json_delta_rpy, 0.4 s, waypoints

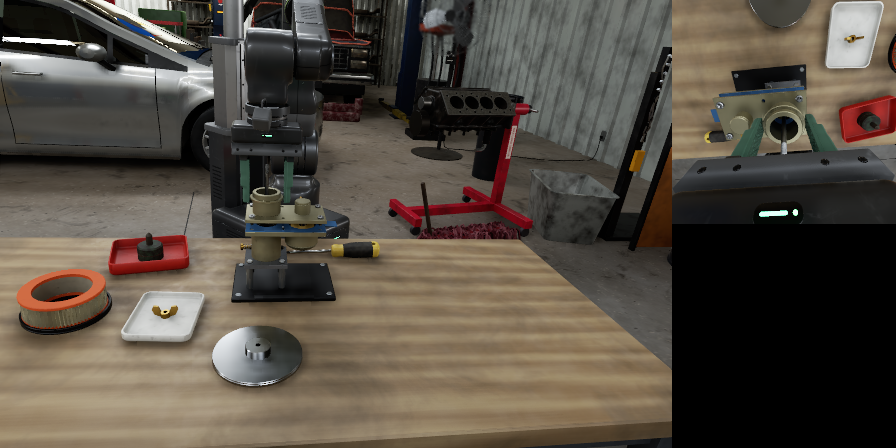R 315 -333 173, 0 0 -100, -68 -73 0, 57. Base. Camera 862 -846 439, -56 73 -39, 77 63 7

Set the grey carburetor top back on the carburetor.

{"arm": {"position": {"x": 1.0, "y": -0.1, "z": -0.9}, "rotation": {"roll": 0.1, "pitch": -0.1, "yaw": 0.0}, "grip": 0.42}, "base": {"forward": 0.1, "left": 0.1, "turn_left": 0.0}}
